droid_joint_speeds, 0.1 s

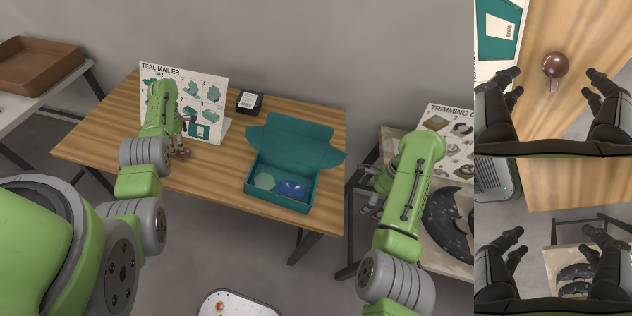R joints 10 0 63 47 56 -142 49, 543 -277 938, 0 0 -100, 100 -6 0, 91, tips 19 -53 147, 18 53 146, -18 53 146, -18 -54 147. L joints 25 37 34 17 32 -102 28, 617 446 877, 5 2 -100, -93 -37 -5, 104, tips 19 60 147, 18 -60 146, -18 -60 146, -18 60 147. Torso joints 746. Base. Camera 105 24 1584, 57 19 -80, 31 -95 0

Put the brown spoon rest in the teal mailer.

[0.00, 0.00, 0.00, 0.00, 0.00, 0.00, 0.00, 0.28, 0.000, 0.000, 0.000, 0.000, 0.000, 0.000, 0.000, 0.000, 0.000, 0.000, 0.000, 0.000, 0.00, 0.01, -0.01, 0.00, 0.00, 0.00, 0.00, 0.17, 0.000, 0.000, 0.000, 0.000, 0.000, 0.000, 0.000, 0.000, 0.000, 0.000, 0.000, 0.000, 0.000, 0.000, 0.000, 0.00]
